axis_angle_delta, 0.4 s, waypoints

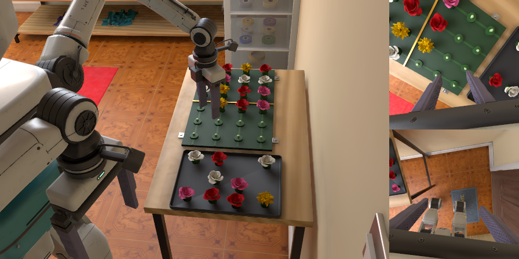R 371 -33 300, 0 0 -100, 0 -100 0, 128. L 275 561 102, 0 1 -100, 84 -54 0, 60. Base. Camera 730 -325 889, -38 65 -66, 89 44 -7

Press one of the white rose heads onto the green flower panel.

right position: 0.0 0.0 0.0; rotation: 0.93 -0.37 0.05 0.1
left position: 1.4 -13.3 -2.0; rotation: -0.98 -0.18 -0.03 0.4
base: 0.0 0.0 0.0
